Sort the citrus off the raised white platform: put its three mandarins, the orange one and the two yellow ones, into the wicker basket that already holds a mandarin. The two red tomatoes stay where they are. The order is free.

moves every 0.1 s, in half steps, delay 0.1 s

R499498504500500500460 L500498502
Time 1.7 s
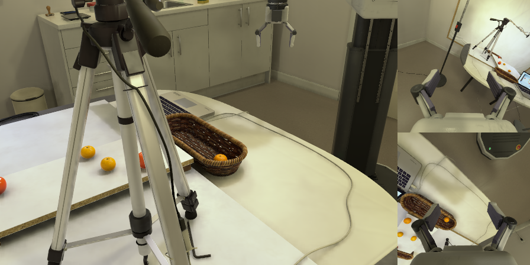C527 R564578563500600500598500482096e534502632 L744577475425513435436459566096e803496531

R498508511502504501460
R494522518506512501460
R486518512505526503460
R473500490499538504479
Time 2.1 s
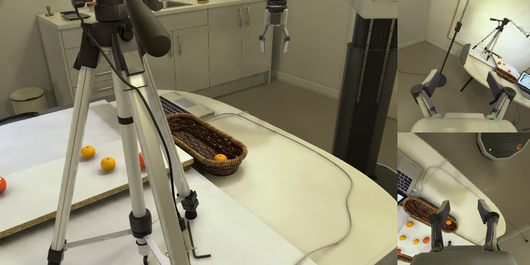C527 R564581564500600503597501476048e534504632 L744577475425513435436459566096e803496531

R463488476494546508500
R460486473492552510500
R462492478492556510500
R461498483492556510500
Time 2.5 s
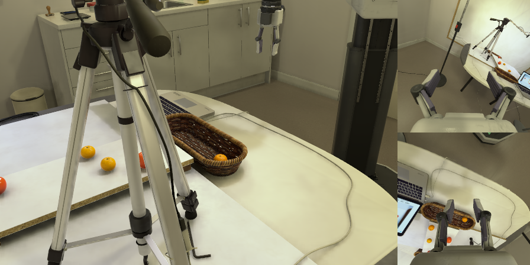C527 R557580560496600501587504450042e535498629 L744577475425513435436459566096e803496531

R459504485492556508500
R457506486494554508500
R457506486494554510500
R459506485492554510500
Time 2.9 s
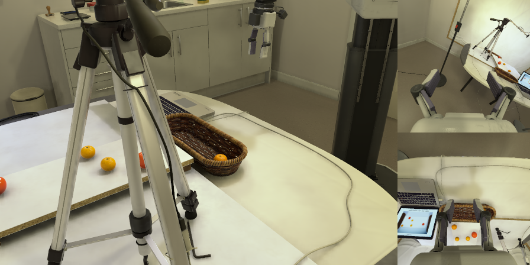C527 R548581556489599499556506418042e536493626 L744576475425513435436459566096e804496531

R459506483491556513500
R459506485491556513500
R457508484491554513500
R457510484491552513500
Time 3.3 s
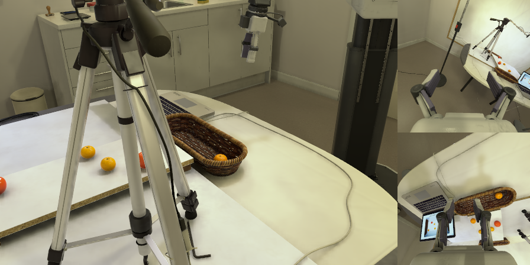C527 R539583552481598500520504402042e538488619 L744576475425513435436459565096e803496531

R454512482491552515500
R454514482490552517500
R456516480488552517500
R457518477486552518500
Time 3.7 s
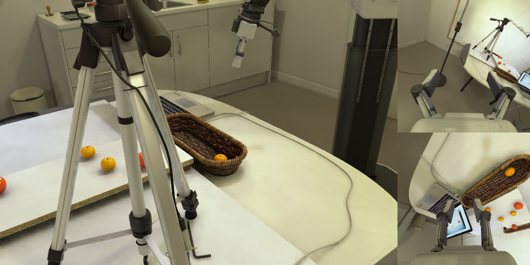C527 R530586548472596503483498401042e541483608 L744577475425513435436459565096e804496531

R455518476481552517500
R455520476479550515500
R457522477477550514500
R457524477476550512500
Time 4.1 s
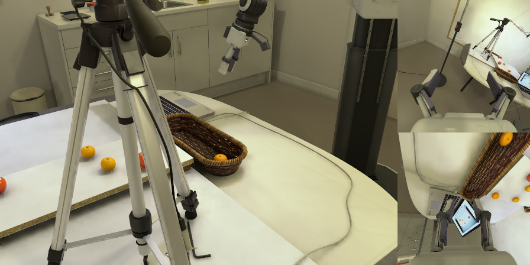C527 R521591543462593503450483415042e545483597 L744577475425513435436459565096e804496531

R460522479476546510500
R462520480476542510500
R470516485478536510500
R477510489483526506500
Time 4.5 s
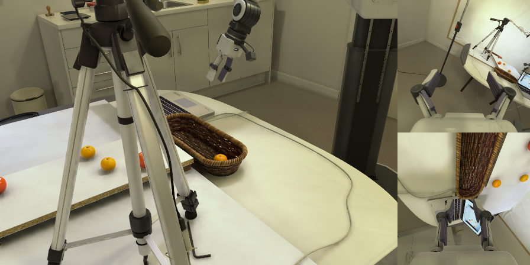C527 R512596538457590502428467439042e547486588 L744577475425513435436459565096e804496531

R486504495491514504500
hold
hold
R503498503
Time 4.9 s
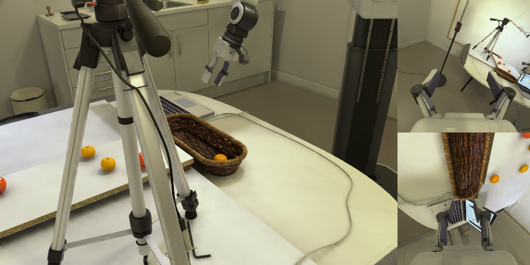C527 R510597537455589501424462448042e548488586 L744576475425513435436459566096e804496531

hold
R500500502 L500500502
R500508502e502510493 L500508502e495510495
R500520502e503524495 L502522501e495524495
R503536503e503540495 L502536501e495540495
